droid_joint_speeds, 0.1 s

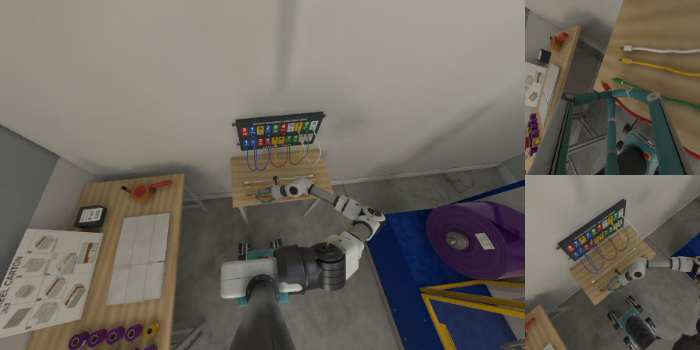R joints 36 55 -66 106 -90 37 -49, 433 -7 70, 17 73 -66, -14 -64 -75, 1, tips 0 -8 199, 8 1 197, -5 1 196. Torso joints 432. Base. Camera 44 -14 1137, 44 -4 -89, -9 -100 0

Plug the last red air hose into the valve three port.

[-0.37, 0.30, 0.23, 0.25, 0.25, -0.75, 0.25, 0.94, 0.000, 0.000, 0.000, 0.000, 0.000, 0.000, 0.000, 0.000, 0.000, 0.000, 0.000, 0.000, 0.00]
